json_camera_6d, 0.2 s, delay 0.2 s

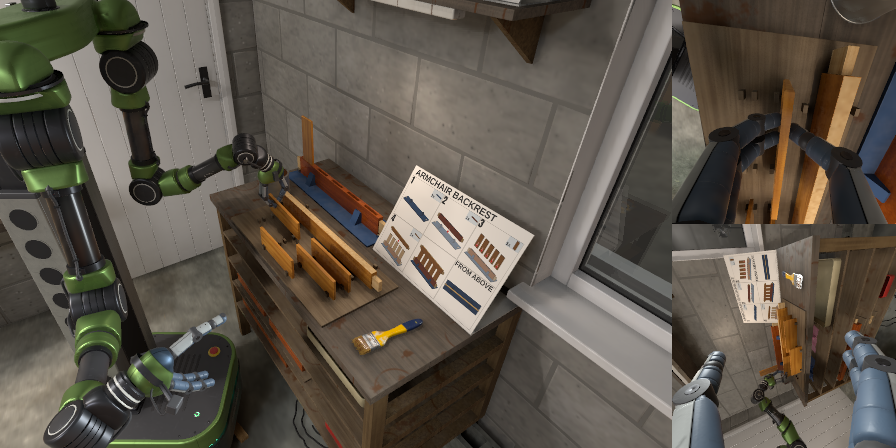R -237 241 833, 65 -11 75, -29 88 38, 126, tips 0 -75 146, 12 74 147, -12 74 147. L -206 -77 1500, 5 79 62, 83 -38 41, 3, tips 0 10 145, 12 -10 146, -12 -10 147. Base. Camera 901, 0 -81 -59
{"right": {"position": [-0.237, 0.241, 0.833], "rotation": [0.703, 0.465, -0.539, -0.293, 0.879, 0.377], "gripper": 0.126, "thumb": [0.000, -0.075, 0.146], "index": [0.012, 0.074, 0.147], "middle": [-0.012, 0.074, 0.147]}, "left": {"position": [-0.206, -0.077, 1.500], "rotation": [-0.560, -0.486, 0.671, 0.827, -0.381, 0.414], "gripper": 0.003, "thumb": [0.000, 0.010, 0.145], "index": [0.012, -0.010, 0.146], "middle": [-0.012, -0.010, 0.147]}, "base": [0.000, 0.000, 0.000]}

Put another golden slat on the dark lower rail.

{"right": {"position": [-0.237, 0.241, 0.833], "rotation": [0.703, 0.465, -0.538, -0.292, 0.879, 0.378], "gripper": 0.126, "thumb": [0.000, -0.075, 0.146], "index": [0.012, 0.074, 0.147], "middle": [-0.012, 0.074, 0.147]}, "left": {"position": [-0.199, -0.156, 1.439], "rotation": [-0.559, -0.607, 0.565, 0.828, -0.373, 0.419], "gripper": 0.000, "thumb": [0.000, -0.011, 0.133], "index": [0.012, 0.007, 0.138], "middle": [-0.012, 0.008, 0.138]}, "base": [0.000, 0.000, 0.000]}
